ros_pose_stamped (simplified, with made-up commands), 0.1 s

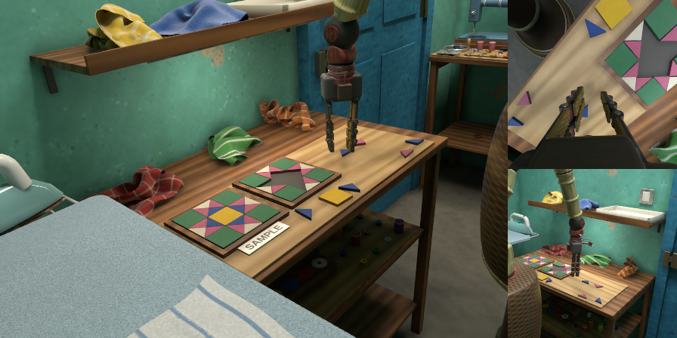R 546 87 830, 0 1 -100, 59 80 1, 35. Camera -150 893 1273, 72 -54 -43, -63 -77 -9
pose: {position: {x: 0.5463, y: 0.0873, z: 0.8298}, orientation: {x: -0.312, y: -0.950, z: -0.005, w: 0.001}}
gripper: {position: 0.0354}

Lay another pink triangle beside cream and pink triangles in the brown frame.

pose: {position: {x: 0.5163, y: 0.0316, z: 0.8273}, orientation: {x: -0.438, y: -0.899, z: 0.000, w: 0.001}}
